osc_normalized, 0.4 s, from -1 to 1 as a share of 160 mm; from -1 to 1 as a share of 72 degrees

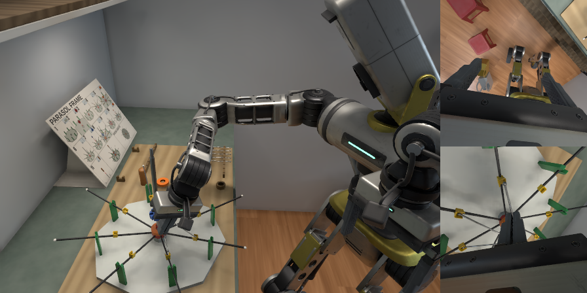R 530 -176 121, 34 -22 -91, 94 5 34, 2. L 282 199 322, 0 0 -100, 0 -100 0, 110. Base. Camera 650 372 701, -38 -77 -52, -90 43 3

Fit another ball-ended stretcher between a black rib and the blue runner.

[0.003, -0.010, -0.104, 0.000, 0.000, 0.000, 1.00, 0.000, 0.000, 0.000, 0.000, 0.000, 0.000, -1.00, 0.000, 0.000, 0.000]
